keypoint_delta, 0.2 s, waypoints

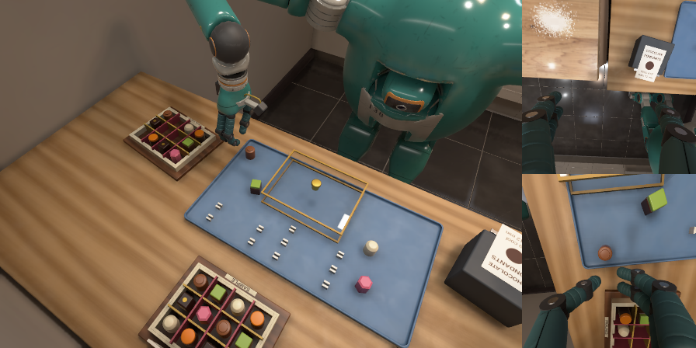R -63 541 532, -1 100 0, -57 -1 -82, 22, tips 0 -20 146, 12 19 147, -12 19 147. L 602 319 189, 0 100 0, -85 0 52, 126, tips 0 75 145, 12 -74 147, -12 -74 147. Base. Camera 614, -1 80 60, 100 1 0

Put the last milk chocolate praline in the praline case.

R523512490498499496504500503t500500500i500499500m500499500 L499500500 B500500500
